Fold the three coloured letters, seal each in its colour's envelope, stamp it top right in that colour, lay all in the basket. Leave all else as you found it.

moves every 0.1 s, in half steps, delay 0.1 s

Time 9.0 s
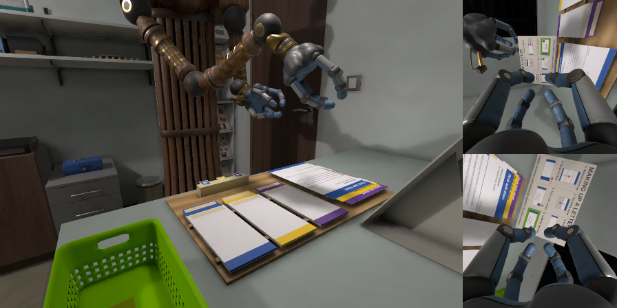C515 R571508404561571465508450414032t500475679i525500679m500526679r474500679e461493501 L544519472551531420429567481038t500529679i529500679m500471679r471500679e517508632

R496530501e502530498 L496530503e500534498
R496538501e502538498 L496540503e500542498
R498548502e500542498 L498548500e500544498
R498550502e498542500 L498550500e500542498
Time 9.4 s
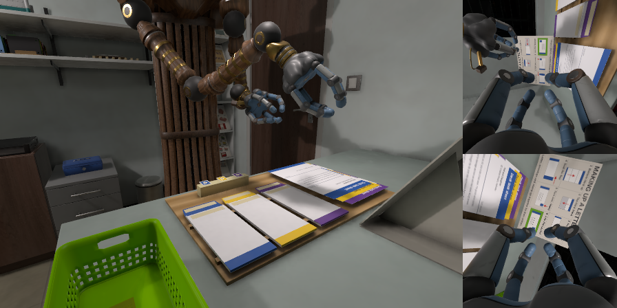C515 R571515404561571465508450414032t500475679i525500679m500526679r474500679e461499501 L544526472551531420429567481038t500529679i529500679m500471679r471500679e517514632

R496544501e500540500 L496544501e500542498
R496538501e502538498 L496538503e500542498
R496536503e502538498 L496538503e500542498
R496538503e502538498 L496538501e499542496
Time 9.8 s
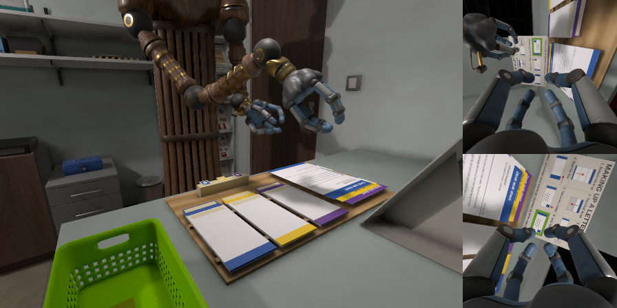C515 R571526404561571465508450414032t500475679i525500679m500526679r474500679e460509501 L544537472551531420429568481038t500529679i529500679m500471679r471500679e517523632

R498538500e502538498 L498538500e501542496
R498536500e502538498 L498538500e501542496
R496536501e502538498 L498536500e502542498
R496536501e502538500 L496536501e500542498
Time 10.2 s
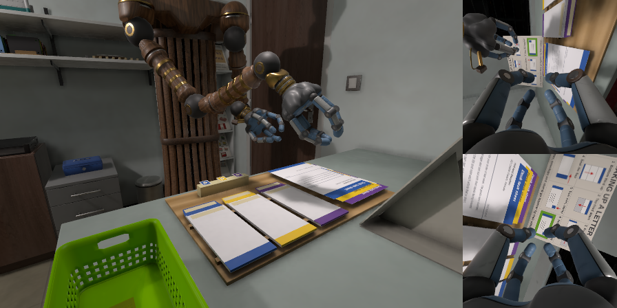C515 R571535404561571465508450414032t500475679i525500679m500526679r474500679e460518501 L544546472551531420429568481038t500529679i529500679m500471679r471500679e517532632

R496538503e502538500 L496538503e500542498
R498538502e502538498 L498540502e502542498
R498536500e502538498 L498536500e501542496
R498526500e506534497 L496528501e503542495
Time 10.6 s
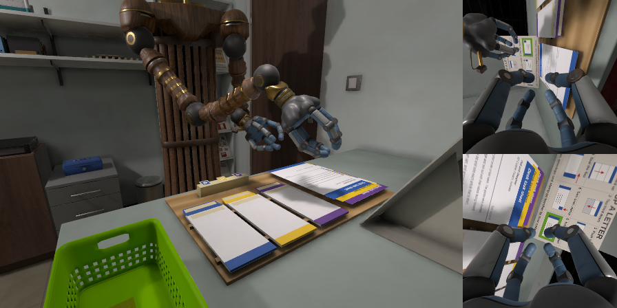C515 R571544404561571465508450414032t500475679i525500679m500526679r474500679e460527501 L544555472551531420429568481038t500529679i529500679m500471679r471500679e517541632

R496514501e506524497 L496514501e503530495
L498504502
hold
hold
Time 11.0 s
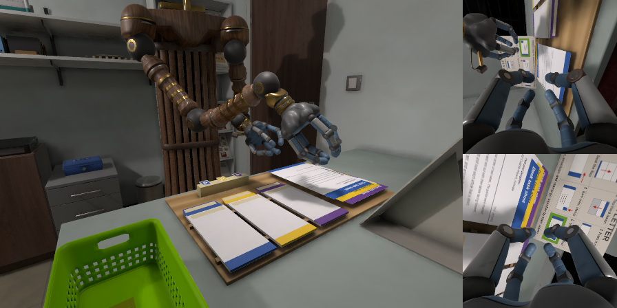C515 R571548404561571465508450414032t500475679i525500679m500526679r474500679e461532501 L544559472551531420429567481038t500529679i529500679m500471679r471500679e517547632

hold
hold
R519508494 L498504500
R542516488 L498506500
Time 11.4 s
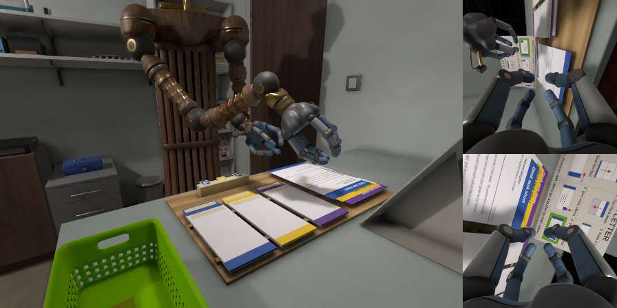C515 R571548404561571465508450414032t500475679i525500679m500526679r474500679e461532501 L544559472551531420429567481038t500529679i529500679m500471679r471500679e517547632

R558526483 L498510500
R566534482 L498514500
R560542485 L496514501
R546548487 L496512501
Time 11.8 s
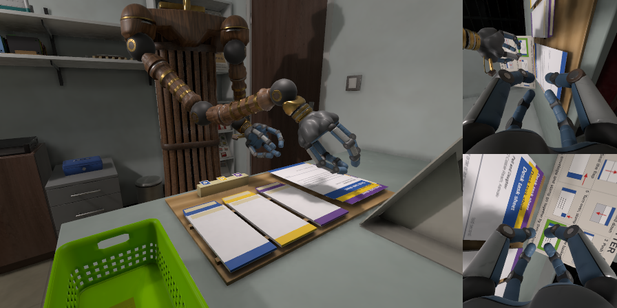C515 R585555399561571465509450414032t500475679i525500679m500526679r474500679e467524496 L544562472551531420429567481038t500529679i529500679m500471679r471500679e517547632

R537552491 L496512501
R530552496 L498514500
R522548498 L498514502
R512542498 L498514502
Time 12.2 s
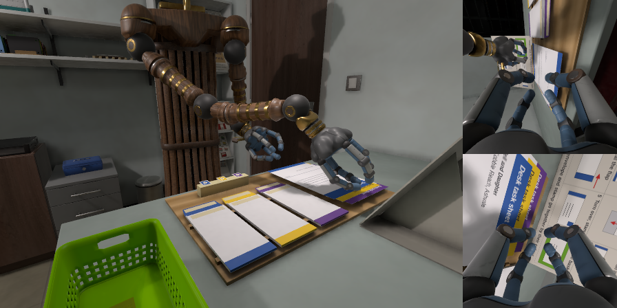C515 R594567397561571465509450414032t500475679i525500679m500526679r474500679e472516491 L544565471551531420429568481038t500529679i529500679m500471679r471500679e516547632

R504532499 L498514500498498500500
R498524500 L496514501
R496516501 L496510501500500500500
R496512503 L498506500
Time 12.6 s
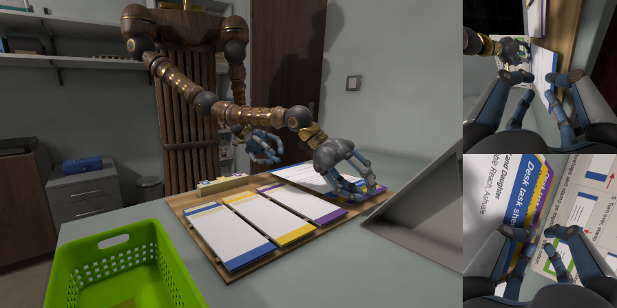C515 R595574397561571465508450414032t500475679i525500679m500526679r474500679e473514489 L544568472551530420429567480038t500529679i529500679m500471679r471500679e515547632

R498506502
Rt500499500
R496498501
hold
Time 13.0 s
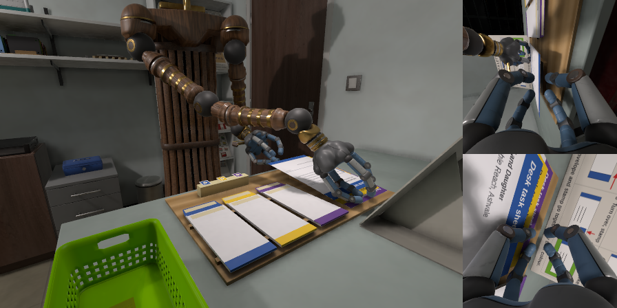C515 R595576397561571465508450414032t500475679i525500679m500526679r474500679e473513488 L544569471551531420429567480038t500529679i529500679m500471679r471500679e515547632

hold
L509504484t500497500i497500500m500502500r502500500e509508482
L521510470498500498500t500495500i495500500m500504500r504500500e508516468
L518508468t500495500i495500500m500505500r505500500
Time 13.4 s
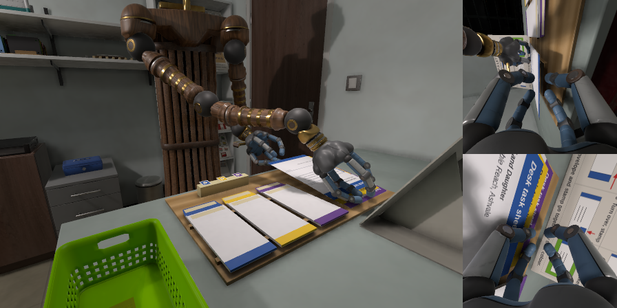C515 R595576397561571465508450414032t500475679i525500679m500526679r474500679e472514488 L546570469551530420429567480036t500527679i528500679m500472679r472500679e515548630

Rt500498501 L514504477t500495500i495500500m500505500r505500500
Lt500495500i495500500m500505500r505500500
L500498500t500495500i495500500m500505500r505500500
Lt500494500i494500500m500505500r505500500
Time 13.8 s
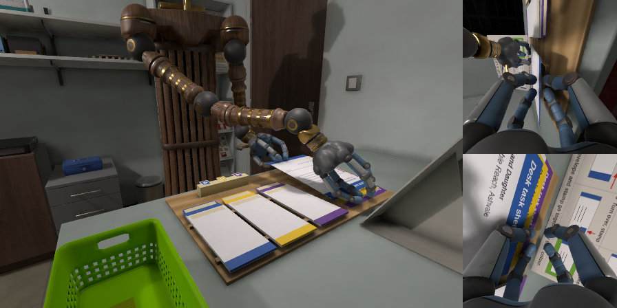C515 R595576397561571465508450414032t500475679i525500679m500526679r474500679e472514489 L548571465551529420429567479023t500521679i522500679m500478679r478500679e515551625

Lt500494500i494500500m500505500r505500500
Lt500494500i494500500m500505500r505500500
Lt500494500i494500500m500505500r505500500
Lt500494500i494500500m500506500r506500500
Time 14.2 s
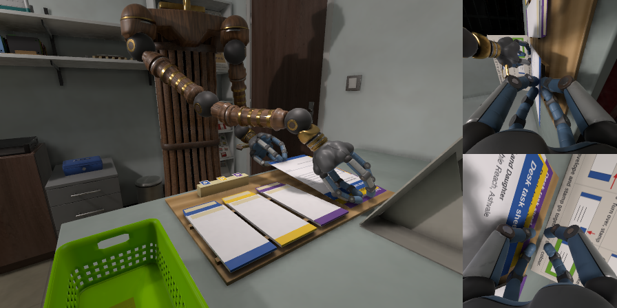C515 R595576397561571465508450414032t500475679i525500679m500526679r474500679e472514488 L549571465551530419429567479010t500513679i515500680m500483679r483500679e515551626

Li496500499m500506499r506500499
Lt500500499i499500499m500506500r506500500
Lm500501499r507500499
Rt500497501 Lt500496498i496501498m500503498r504500498
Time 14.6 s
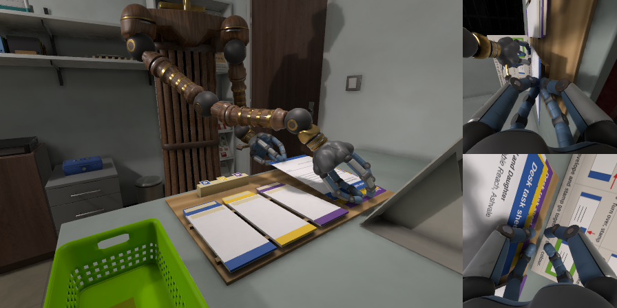C515 R595576397561571465508450414032t500475679i525500679m500526679r474500679e472514488 L549571465551530420429567479005t500512680i513500680m500487680r488500680e515551626

Lt500488494i485500492m499513492r513500491
R496494501t500494501i503500500m500503500r497500500 Lt500481490i475500485m499524485r523500484
R489472498t500488501i509500500m500508500r492500500 L496492503493500495500t500477485i469501479m500531478r530501478
R478448494t500481500i514500500m500513500r487500500 L496482503484500489500t500478486i471501480m500530479r529501479
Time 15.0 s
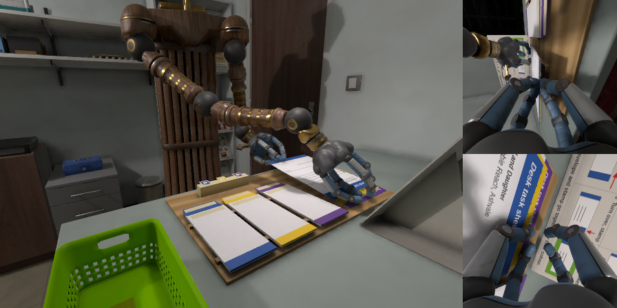C515 R595575397561571465508450414036t500471679i527500679m500527679r473500679e472514489 L549570465552529419429568479001t500509679i511499679m500488679r489499679e515551626

R467424488500500498500t500483499i517500500m500516500r484500500 L495470505481500487500
R458414481501500496500t500492499i512500500 L491460508481500487500
R444420472502500491500t500499500 L492446510482500489500
R428438465503500485500m500503500 L492434510484500491500e498494511
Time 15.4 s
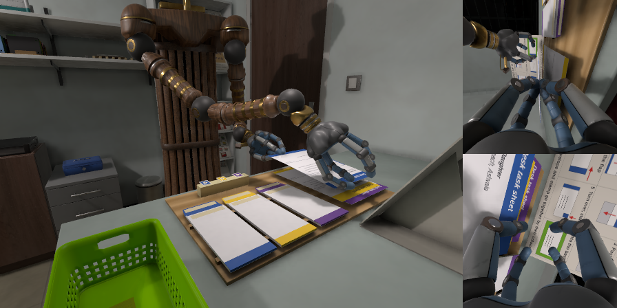C515 R587558393563569465507450414070t500454679i543500679m500543679r457500679e469519491 L548563466553513416435570470000t500509679i510499679m500489679r490499679e512550628

R419452456500500478500 L489432504491500494500e505496505
R414464453493500475500 L484436499495502497500e506500497
R412470454487500474500 L477448484498506498500e508508486
R412468454483500473500 L472460469498510498500e509514474
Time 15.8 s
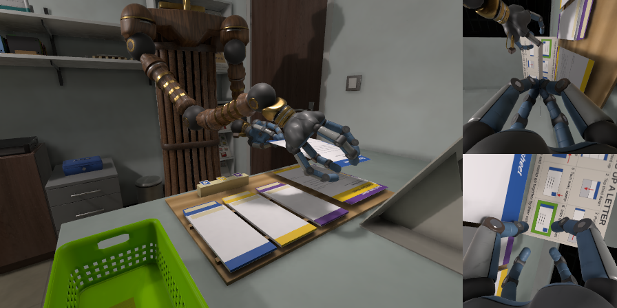C515 R570548384573558463499447415070t500455679i545500679m500544679r456500679e460528492 L545549466553506415437570466000t500509679i510499679m500489679r490499679e512548630

R410468454481502473500 L468470457495512497500e509516464
R412470454481504473500 L467476453496514499500
R412470454485504472500e450532507 L467478453498514498500
R412468454489504472500e458524502 L465478454498514498500
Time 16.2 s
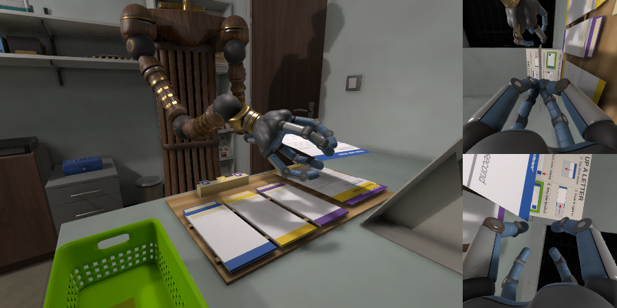C515 R551541374581537455486438423070t500455679i545500679m500545679r456500679e447539494 L538542456545504411435570471000t500509679i510499679m500489679r490499679e514552623

R412466454498502470500e464514491 L467478453498514498500
R410468454511500470500 L467478453498516498500
R406472455525496469500 L466478451498516498500
R405476459539492468500 L467478453498514500500
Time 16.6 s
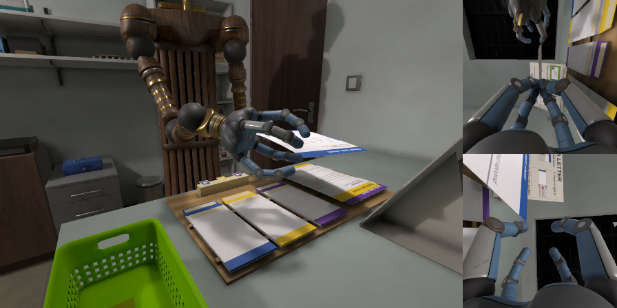C515 R532534364587521455472445421070t500455679i545500679m500545679r456500679e439542492 L531538445535502406433570477000t500509679i510499679m500489679r490499679e516555614

R400482468553486468500 L465478454498514500500
R398488478565480469500 L467478453498516498500
R396494487574478474500 L467478453498516498500
R397502493579476479500 L467478453496514499500
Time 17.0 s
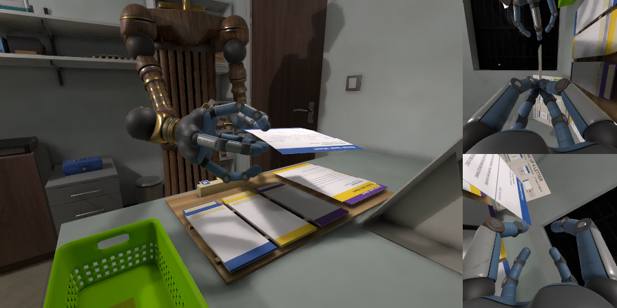C515 R511531358595515472473491404070t500455679i545500679m500545679r456500679e434539482 L523533434524500403431570483000t500509679i510499679m500489679r490499679e516557604

R398506499578476483500 L467478455496514499500r529500479
R398506501575476486500 L467478455498516500500
R399508503566480485500 L469478455498516500500m501529481
R409510503556484485500 L469478455498514498500
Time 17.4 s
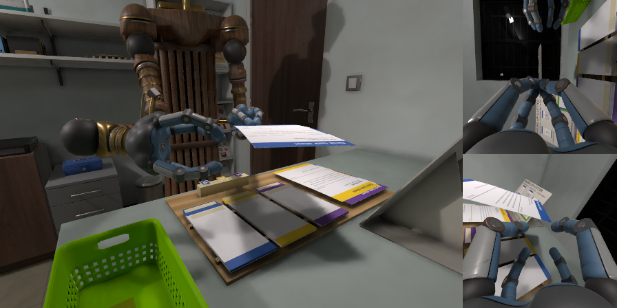C515 R488532358599510496492548413070t500455679i545500679m500545679r456500679e428532467 L516528423513498401429570489000t500509679i510499679m500489679r490499679e516559594

R463516507540488486500 L473482462498512498500
R516522509526494489500 L481486473498510500500
R547520510513496495500 L492492487
R548514507
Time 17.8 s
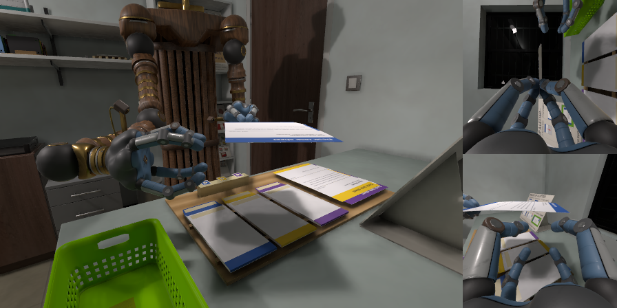C515 R483537360600499504503570429070t500455679i545500679m500545679r456500679e423528461 L510525414505496400429570494000t500509679i510499679m500489679r490499679e514560584

R529506505
hold
R500498502
hold
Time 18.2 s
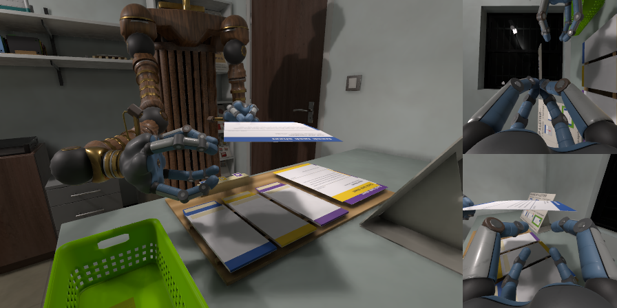C515 R488538360600500505504571429070t500455679i545500679m500545679r456500679e425527460 L510525415505496400429570494000t500509679i510499679m500489679r490499679e514560584

L500498502
hold
R501496504
R503496504
Lt499479486i473502481m501529480r530500478
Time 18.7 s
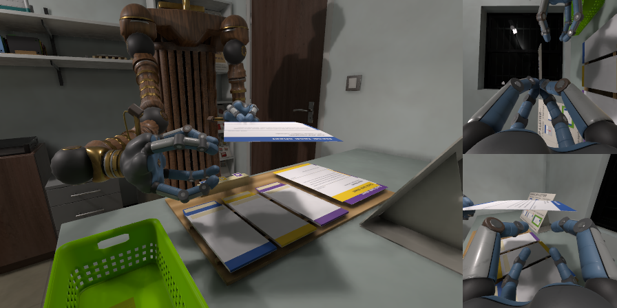C515 R489538360600500505503571429070t500455679i545500679m500545679r456500679e425527461 L510525414505496400429570494000t500509679i510499679m500489679r490499679e514560584

hold
hold
R519496505
R540494505 Lt499479486
R554486506 Lt499479486
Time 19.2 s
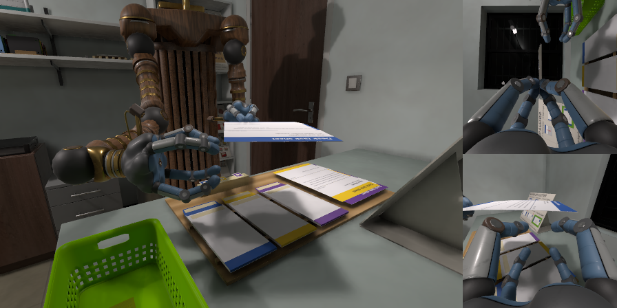C515 R490538360600500505503571429070t500455679i545500679m500545679r456500679e426527461 L510525414505496400429570494000t500509679i510499679m500489679r490499679e514560584

R556472506498502502500 Lt499479486
R536450505e530490507 Lt499479486i473501481
R512432510 Lt499479486
R500428520 Lt499479486
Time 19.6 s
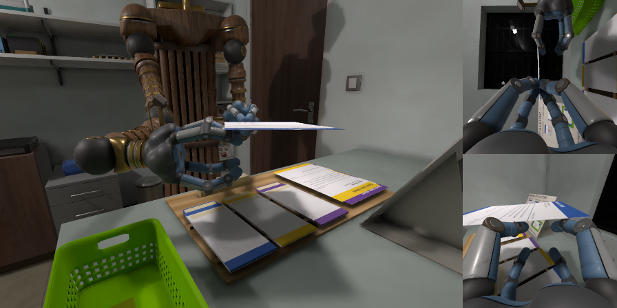C515 R501532361600501504502570429070t500455679i545500679m500545679r456500679e431526462 L510525414505496400429570494000t500509679i510499679m500489679r490499679e514560584

R496434533 Lt499479486
R497454551 Lt499479486
R498476565 Lt499479487
R497496572 Lt499479487
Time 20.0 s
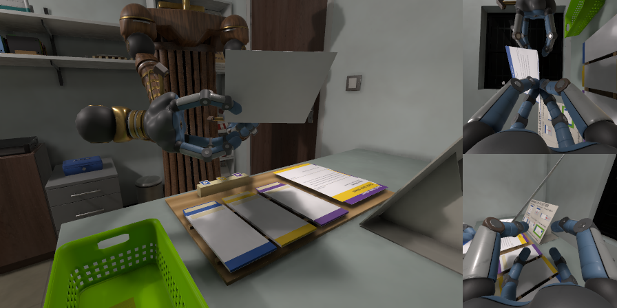C515 R501519367600502503501570429070t500455679i545500679m500545679r456500679e435530469 L510525414505496400429570494000t500509679i510499679m500489679r490499679e514560584

R496512574 Lt499479487
R496522574 Lt499479486
R495524570 Lt498479486
R495518560 Lt498479486m500529480
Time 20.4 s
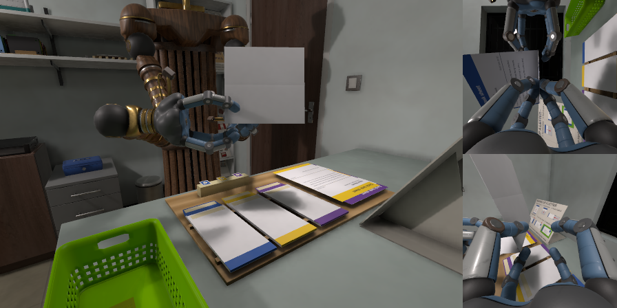C515 R500520383600502503501570429070t500455679i545500679m500545679r456500679e433540483 L510525415505496400429570494000t500508679i510499679m500489679r490499679e514560584

R497512547 Lt498479486
R499506527 Lt498479486i473502482
Lt498479486
R500498502500498498500 Lt498479486
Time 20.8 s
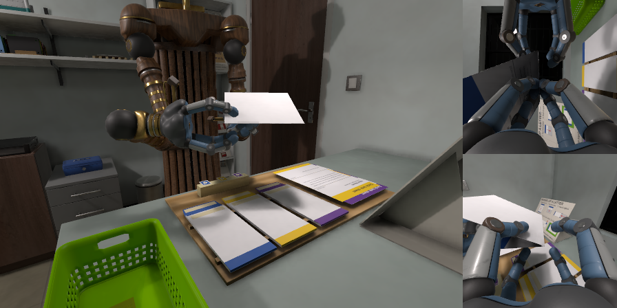C515 R500523393600501503501570429070t500455679i545500679m500545679r456500679e430546492 L510525415505496400429570494000t500508679i510499679m500489679r490499679e514560584

Lt498479487
Rt500503500i497500500m500497500r502500500 Lt498479487r530499478
R498498502502500500500t500509500i491500500m500492500r508500500 Lt498479486
R498500502t500512500i488500500m500488500r511500500 Lt498479486
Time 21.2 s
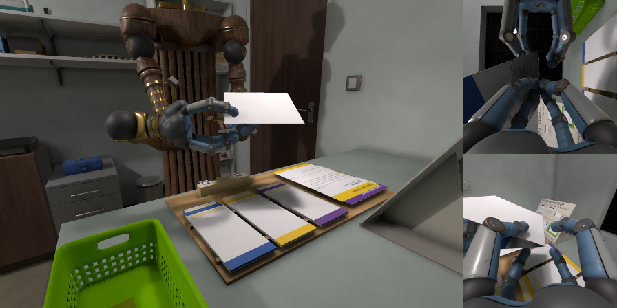C515 R500523393600500504503570429069t500456679i544500679m500544679r456500679e430546492 L510525414505496400429570494000t500508679i510499679m500489679r490499679e514560584

R500500502504500501500t500512500i488500500m500488500r512500500 Lt498479486
R500500502506500501500t500513500i487500500m500488500r512500500 Lt498479486
R498500502506500501500t500513500i487500500m500488500r512500500 Lt498479486
R498500502504500499500t500513500i487500500m500487500r512500500 Lt498479486
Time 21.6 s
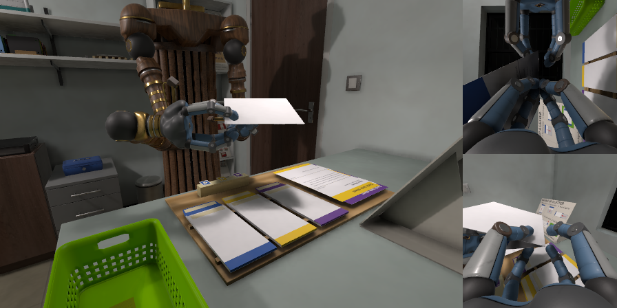C515 R500523393600501504502573431041t500470679i531500679m500531679r469500679e430546492 L510525414505496400429570494000t500508679i510499679m500489679r490498679e514560584

R498498502504500499500t500502500i486500500m500487500r513500500 Lt498479486
R500500502506500501500t500496499i493500499m500488499r512500499 Lt498479486
R500500502506500501500t500495499i493500499m500493499r506500499e509496496 Lt498479486r530500478
R500498502504500501500t500504499i496500498m500497498r503500498 Lt498479486
